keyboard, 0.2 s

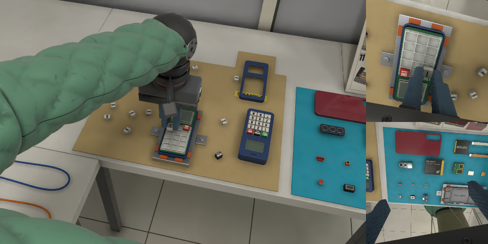R 424 348 530, 0 100 0, 100 0 8, 110. L -14 601 500, 0 100 0, -98 0 22, 13. Base. Camera 1458, 1 77 64, 100 -2 0

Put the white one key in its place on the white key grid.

L> f1 x2
